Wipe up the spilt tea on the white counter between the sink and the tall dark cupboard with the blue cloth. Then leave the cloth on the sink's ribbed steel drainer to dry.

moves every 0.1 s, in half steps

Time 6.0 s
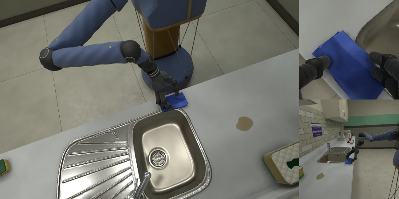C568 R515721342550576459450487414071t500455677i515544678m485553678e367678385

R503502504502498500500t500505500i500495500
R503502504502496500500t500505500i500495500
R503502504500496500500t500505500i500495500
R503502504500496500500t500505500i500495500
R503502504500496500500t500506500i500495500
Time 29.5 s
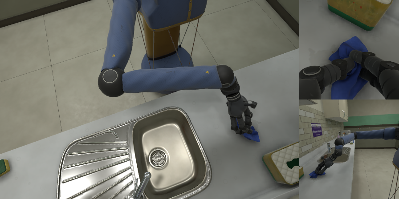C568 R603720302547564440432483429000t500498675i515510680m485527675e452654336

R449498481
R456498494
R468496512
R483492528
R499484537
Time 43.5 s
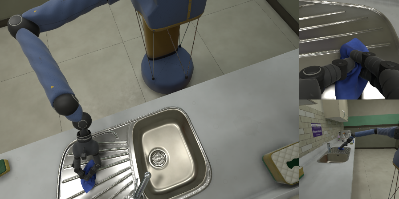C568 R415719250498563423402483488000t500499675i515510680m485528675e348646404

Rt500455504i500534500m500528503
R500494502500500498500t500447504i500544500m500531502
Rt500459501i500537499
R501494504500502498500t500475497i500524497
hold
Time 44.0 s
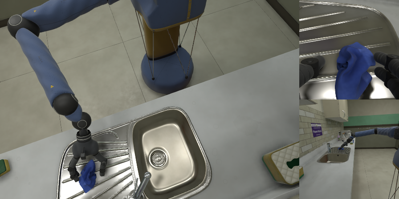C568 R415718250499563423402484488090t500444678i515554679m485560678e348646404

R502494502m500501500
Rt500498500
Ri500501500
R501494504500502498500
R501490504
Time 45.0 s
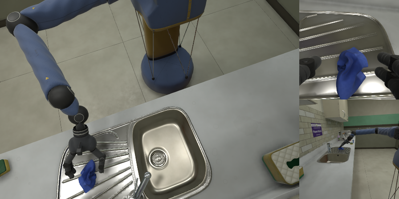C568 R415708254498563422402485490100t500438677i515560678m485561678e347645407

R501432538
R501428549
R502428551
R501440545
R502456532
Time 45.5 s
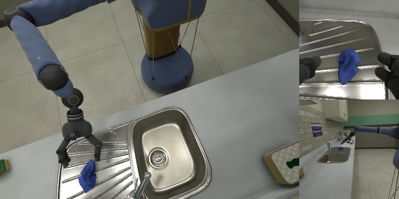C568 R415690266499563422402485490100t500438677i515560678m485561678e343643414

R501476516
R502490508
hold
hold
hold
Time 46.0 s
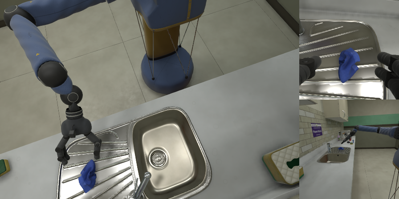C568 R415689267498563423402485490100t500438677i515560678m485561678e343643415

hold
hold
hold
hold
hold
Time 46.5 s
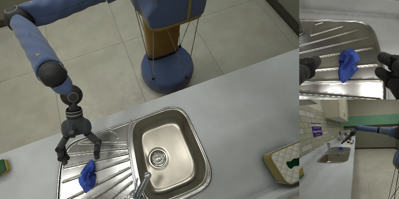C568 R415689267498563423402485490100t500438677i515560678m485561678e343643415

hold
hold
hold
hold
hold
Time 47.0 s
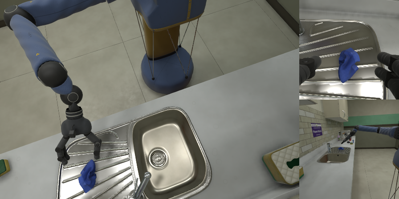C568 R415689267498563423402485490100t500438677i515560678m485561678e343643415

hold
hold
hold
hold
hold
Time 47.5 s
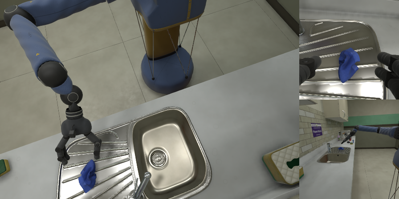C568 R415689267498563423402485490100t500438677i515560678m485561678e343643415

done
